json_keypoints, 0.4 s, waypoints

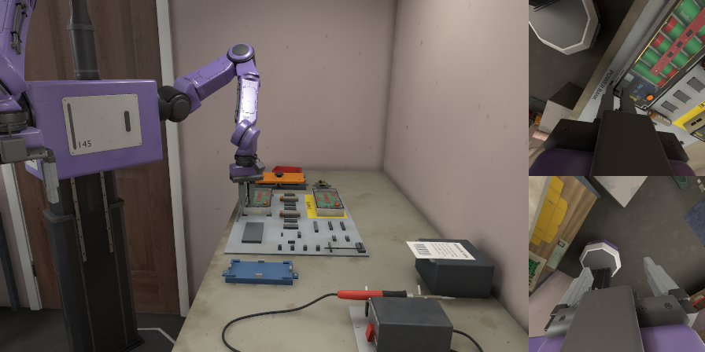R 415 -280 229, 0 0 -100, 0 -100 0, 94. L 325 329 49, 0 0 -100, 46 89 0, 15. Base. Camera 1125 -410 439, -67 69 -27, 72 70 -1
{"right": {"points": [415.1, -280.2, 349.1, 415.1, -223.2, 229.1, 415.1, -337.2, 229.1]}, "left": {"points": [325.4, 329.5, 168.6, 333.5, 344.8, 48.5, 317.5, 313.5, 48.6]}, "base": [0.0, 0.0, 0.000]}

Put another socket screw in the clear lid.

{"right": {"points": [415.0, -280.3, 349.1, 415.1, -223.3, 229.0, 415.1, -337.3, 229.1]}, "left": {"points": [326.4, 329.1, 181.2, 335.3, 347.1, 61.2, 317.5, 311.2, 61.2]}, "base": [0.1, 0.0, -0.001]}
